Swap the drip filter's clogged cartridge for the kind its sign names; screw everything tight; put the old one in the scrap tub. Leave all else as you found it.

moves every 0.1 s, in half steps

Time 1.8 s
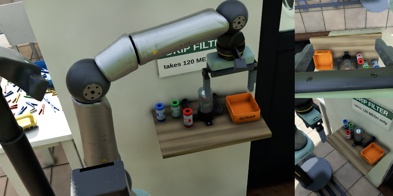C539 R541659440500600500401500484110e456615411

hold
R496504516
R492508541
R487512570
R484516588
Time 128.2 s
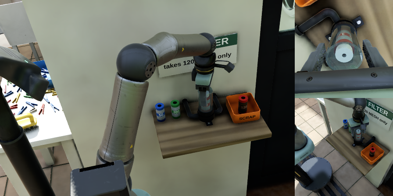C539 R531715504499600500481500402066e482623436

R499500499501396499500
R500500500500416500500
R500500500500438500460
R500500500500466500460
R500498500500490500460
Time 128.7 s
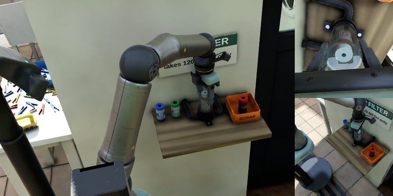C539 R531715504500600500548500412053e483623434

R500500500500500500490
R500500500500510500490
R500500500500550500490
R500500500500594500500
R500500500500612500500
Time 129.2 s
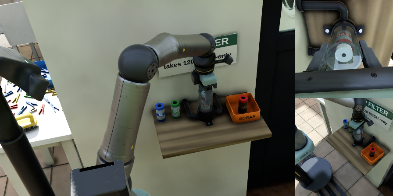C539 R531715504500600500513500401053e482623435

R500500500500614500500
R500500500500614500500
R500500500500614500500
R500500500500616500500
R500500500500614500500e496500504
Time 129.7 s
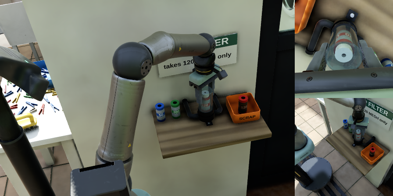C539 R531715504500600500417500443053e478623438

R500500500499614501500
R500500500499616501500
R499500499500616500500
R499500499500614500500
R499500499500616503500
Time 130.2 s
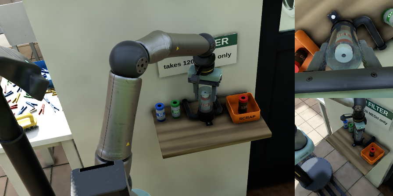C539 R531715504500600500412500548053e476623440

R499500499501616501500
R499500499501614501500
R499500499501614501500
R499500499501616501500
R497500500501608501500
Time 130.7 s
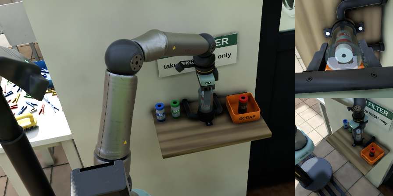C539 R531716504500600500504500600053e473623443

R497500500501566501500
R499500501501522501500
hold
hold
hold
R499500501501500501513
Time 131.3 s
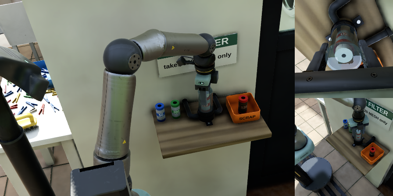C539 R531716504500600500533500594053e472623444

hold
hold
hold
R500500500500492500500
R500500500500450500500
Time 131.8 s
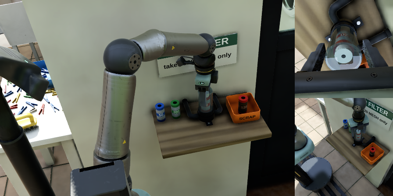C539 R531716504500600500526500597066e472623444

R501500499500408500500
R501500499500390500500
R500500500500386500500
R500500500500384500500
R500500500500386500500
